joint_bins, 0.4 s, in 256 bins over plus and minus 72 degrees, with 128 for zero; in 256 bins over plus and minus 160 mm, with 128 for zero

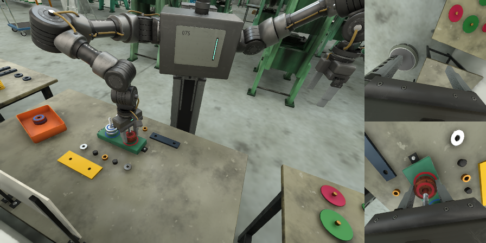R joints 102 39 -121 124 -65 -5 -62, 427 -270 55, 0 0 -100, 80 -60 0, 50. L joints 152 45 -138 112 -77 37 -142, 440 389 338, 0 0 -100, 96 -28 0, 110. Torso joints 706. Base. Camera 956 -103 612, -76 7 -65, 0 100 10

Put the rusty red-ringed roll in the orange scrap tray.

138 130 132 133 123 138 132 93 128 129 128 129 128 128 128 255 128 128 128 128
